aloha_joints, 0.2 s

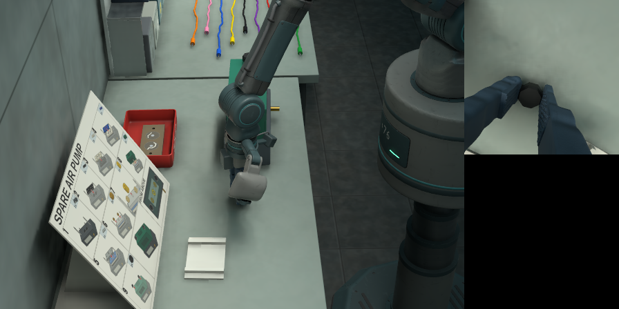R joints -9 48 103 -1 29 11, 573 82 24, 0 -1 -100, 3 100 -1, 29. Torso joints 263. Camera 965 1348 1146, -22 -77 -60, -95 30 -2
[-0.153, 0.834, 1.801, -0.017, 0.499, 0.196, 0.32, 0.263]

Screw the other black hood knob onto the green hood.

[-0.111, 0.727, 1.850, -0.006, 0.564, -0.221, 0.00, 0.264]
